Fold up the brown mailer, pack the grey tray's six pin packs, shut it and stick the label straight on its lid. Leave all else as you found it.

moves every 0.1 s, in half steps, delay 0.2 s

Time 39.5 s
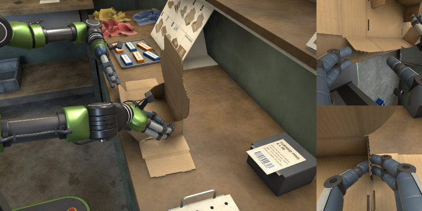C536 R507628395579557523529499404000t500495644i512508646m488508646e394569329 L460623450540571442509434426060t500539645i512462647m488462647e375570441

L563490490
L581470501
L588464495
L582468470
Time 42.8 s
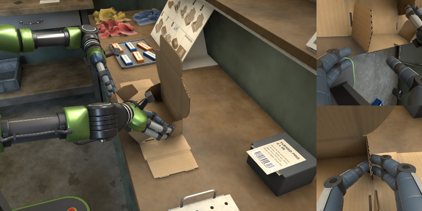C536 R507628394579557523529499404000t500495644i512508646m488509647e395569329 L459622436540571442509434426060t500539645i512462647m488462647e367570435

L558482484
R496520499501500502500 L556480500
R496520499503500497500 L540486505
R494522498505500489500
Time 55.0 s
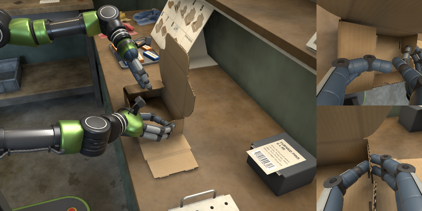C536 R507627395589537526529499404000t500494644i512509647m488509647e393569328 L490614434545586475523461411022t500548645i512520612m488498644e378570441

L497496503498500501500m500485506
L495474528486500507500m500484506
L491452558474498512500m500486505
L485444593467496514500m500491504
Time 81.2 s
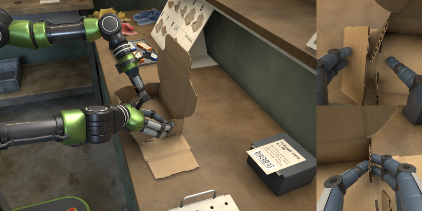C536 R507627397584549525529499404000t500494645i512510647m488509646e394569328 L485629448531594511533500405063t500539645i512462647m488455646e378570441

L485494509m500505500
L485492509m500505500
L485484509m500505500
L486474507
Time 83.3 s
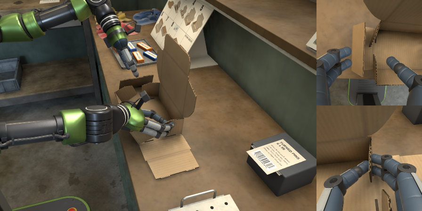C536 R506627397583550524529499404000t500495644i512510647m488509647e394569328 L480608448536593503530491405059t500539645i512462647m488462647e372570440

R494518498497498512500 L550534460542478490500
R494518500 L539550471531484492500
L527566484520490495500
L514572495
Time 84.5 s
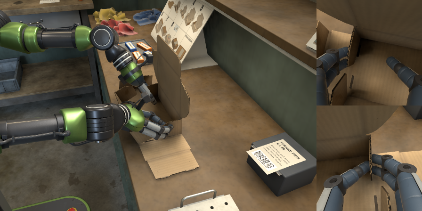C536 R506629396581554523529498404000t500496643i512510646m488509647e394569328 L492626436542588524544503410064t500539645i512459647m488457647e375570441

L525492478463502469500i500504499m500502500
L521494485474500474500i500504499m500499500
hold
Li500503500
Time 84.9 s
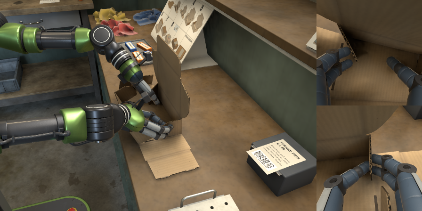C536 R506629396581554523529498404000t500496643i512510646m488509647e394569328 L495625431554584503541477412059t500539645i512461646m488464646e373570441

hold
hold
hold
hold
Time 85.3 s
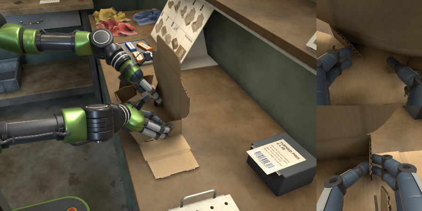C536 R506629396581554523529498404000t500496643i512510646m488509647e394569328 L497625429559580498539468414059t500539645i512462646m488462646e372570440

Li500502501
L502500501
hold
Li500501500
L502502501
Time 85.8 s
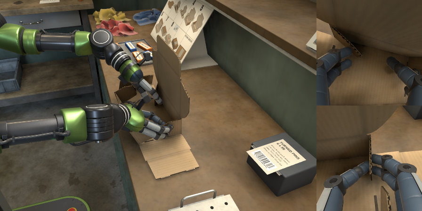C536 R506629396581554523529498404000t500496643i512510646m488509647e394569328 L497624429559580498539468414059t500539645i512463647m488462646e372570440

hold
hold
Li500499500
hold
L487494509499506502500
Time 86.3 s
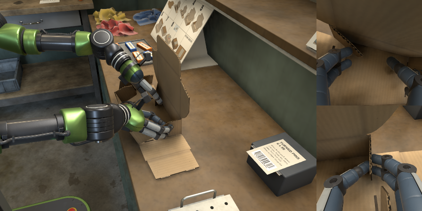C536 R506629396581554523529498404000t500496643i512510646m488509647e394569328 L497625429559580498539468414059t500539645i512463647m488462646e373570440

L467484522502518507500
L454458525497528512500
L456422511488532515500
L458404495475532516500
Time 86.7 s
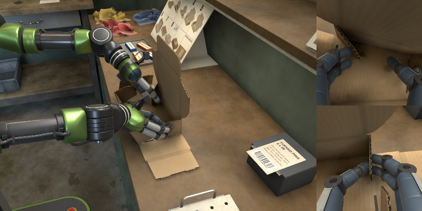C536 R506629396581554523529499404000t500496643i512510646m488509647e394569328 L494623431558581495536469412059t500539645i512462647m488462646e372570440

L450408485468528512500
L436428485461524508500
L423446486455520505500
L410462486454518502500
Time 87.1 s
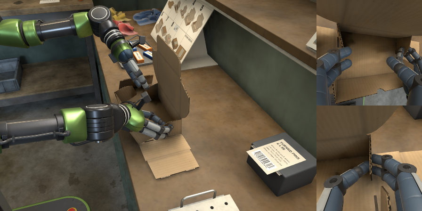C536 R506629396581554523529498404000t500496643i512510646m488509647e394569328 L487610430550583476523460411059t500539645i512462647m488462646e371570440

L401474484454516500500
L392494479461514500500
L385520472
L394550470485504500500
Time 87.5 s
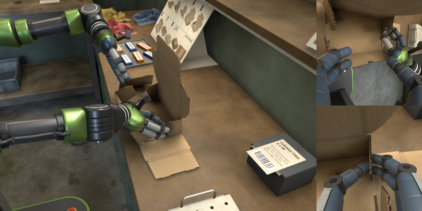C536 R506629396581554523529498404000t500496643i512510646m488509647e394569328 L473604427545575452516440421059t500539645i512462647m488462646e366570437

L416578473
L449590480
L486590492
L518570503
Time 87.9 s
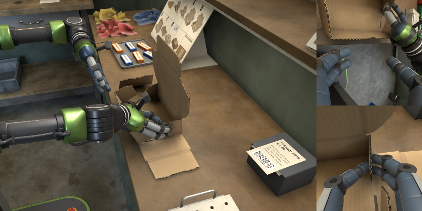C536 R506629396581554523529498404000t500496643i512510646m488509647e394569328 L457612423544570445514433427059t500539645i512462647m488462646e354567431

L544540512
L552512514
L546496514
L534492511
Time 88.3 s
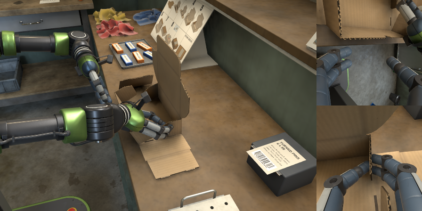C536 R506629396581554523529498404000t500496643i512510646m488509647e394569328 L459622423544570444514433427059t500539645i512462647m488462646e357568432

L525492509
R496514501499500502500 L519492507
R496516501502500499500
R496516501503498495500
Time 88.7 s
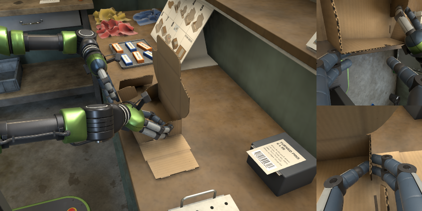C536 R506629396581554523529498404000t500496643i512510646m488509647e394569328 L465621425544570444514433427059t500539645i512462647m488462646e362569435

R496516499504498493500
R496516499502498494500 Li500501499
hold
R496516499500500500500
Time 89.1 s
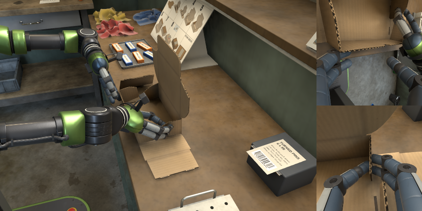C536 R506629396583550524529499404000t500496643i512510646m488509647e394569328 L465620425544571444514433427060t500539645i512461647m488462646e363569435

hold
hold
hold
hold
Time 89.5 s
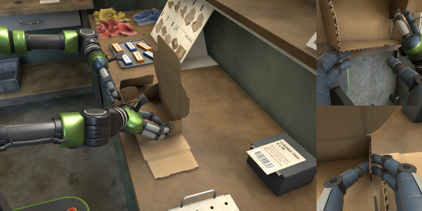C536 R506629396584548524528499404000t500496643i512510646m488509647e394569328 L465620425544570444514433427059t500539645i512462646m488462646e363569435

R496516499502498499500
R496516499503498497500 Li500501500
hold
R496516499501500498500
Li500501501
hold
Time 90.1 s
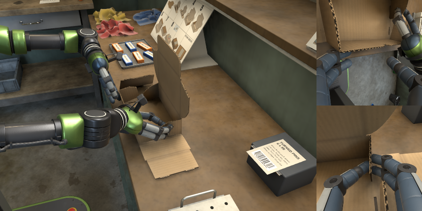C536 R506629396585547525528499404000t500496643i512510646m488509647e394569328 L465620425544570444514433427059t500539645i512462646m488462646e363569435

hold
hold
L486508498500502500500t500492500i500509500m500508500
L470514502500504500500t500488500i500512499m500512500
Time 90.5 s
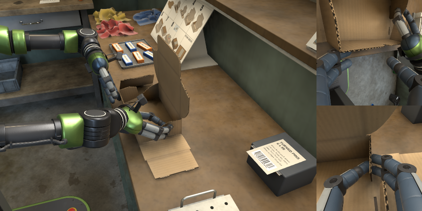C536 R506629396585547524528499404000t500496643i512510646m488509647e394569328 L465620425544570444514433427059t500539645i512462647m488462646e363569435

L453510529t500488500i500512499m500512500
L444500564t500489500i500512500m500512500
L454492595503496505500t500493498i500506499m500505499
L474492613503492511500t500498500i500502500m500502500
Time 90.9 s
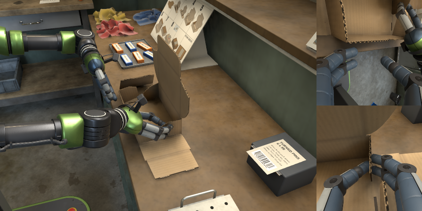C536 R506629396585547524528499404000t500496643i512510646m488509647e394569328 L461622427543570444513433427036t500527646i512473646m488474646e362569434

L503496621505486520500t500495499i500504499m500504499
L527502623506480524500t500486495i500511497m500511497
L544504623507476529500t500499500i500501500m500501500
L553506618507474529500t500493498i500506499m500506499
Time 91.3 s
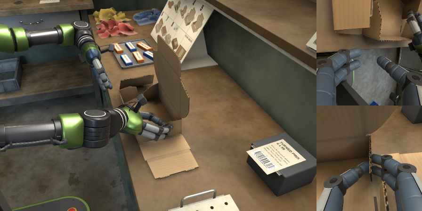C536 R506629396585547524528499404000t500496643i512510646m488509647e394569328 L457621444542574447520435426024t500520644i512480646m488479646e365569433

L569508599505474528500t500507503i500496502m500496502
L583510576502476525500
L598512551501478521500
L598512535498478516500
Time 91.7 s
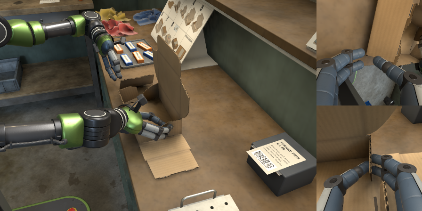C536 R506629396585547524528499404000t500496643i512510646m488509647e394569328 L465622462537581454539442429017t500517644i512483646m488483646e375570441

L576508518
hold
hold
hold
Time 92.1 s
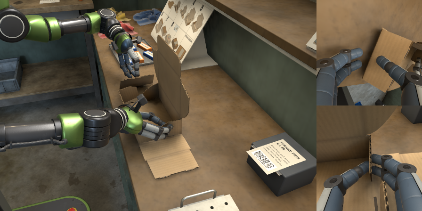C536 R506629396585547524528499404000t500496643i512510646m488509647e394569328 L479624468534583456551445434023t500521645i512481647m488480646e385569450

hold
Lt500513500i500509500m500508500
Lt500527501i500511500m500511500
Lt500531502i500510500m500510500
